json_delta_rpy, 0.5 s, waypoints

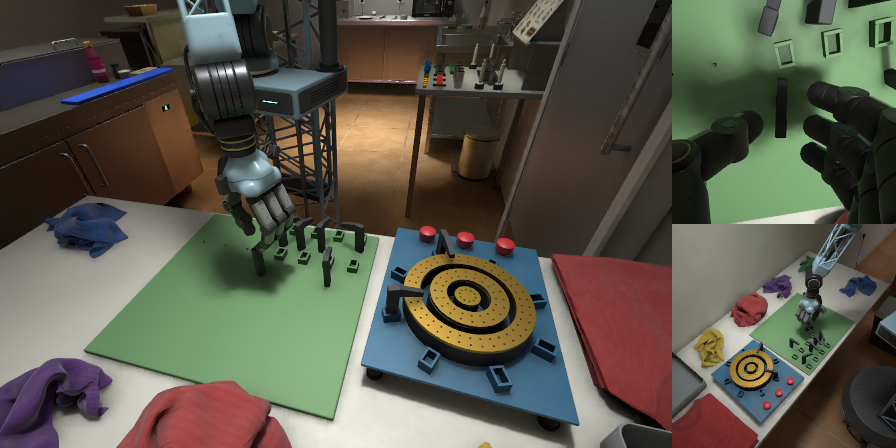R 498 341 121, 0 3 -100, 3 100 3, 34, tips 0 -30 176, 30 27 178, 0 27 178, -30 28 178. Camera 889 744 533, -70 -39 -60, -47 88 -3

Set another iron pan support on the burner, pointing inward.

{"arm": {"position": {"x": 1.8, "y": -1.2, "z": -25.0}, "rotation": {"roll": 0.0, "pitch": 0.0, "yaw": 0.5}, "grip": 0.14, "thumb": {"thumb_x": 0.0, "thumb_y": 7.6, "thumb_z": 0.0}, "index": {"index_x": 0.0, "index_y": -5.9, "index_z": 0.0}, "middle": {"middle_x": 0.0, "middle_y": -5.9, "middle_z": 0.0}, "ring": {"ring_x": 0.0, "ring_y": -7.7, "ring_z": 0.0}}}
